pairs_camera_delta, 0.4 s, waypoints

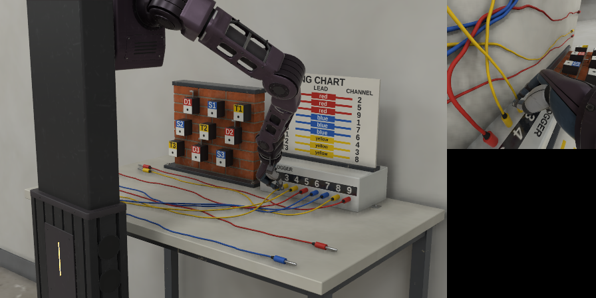R 163 112 1919, 62 64 46, -72 22 66, 0, tips 15 32 104, 14 45 106, 5 37 53, -8 35 48, -18 34 43. Base. Camera 561, 0 -98 -22

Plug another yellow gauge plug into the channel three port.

position x=-2 y=+1 z=-3 rotation rx=+0.3 ry=+0.1 rz=-0.3 grip=+4 thumb thumb_x=-2 thumb_y=-7 thumb_z=+0 index index_x=-1 index_y=+8 index_z=-1 middle middle_x=+0 middle_y=-1 middle_z=+6 ring ring_x=+0 ring_y=-1 ring_z=+5 little little_x=+0 little_y=-1 little_z=+5 | base forward=+0 left=+0 turn_left=+0.0
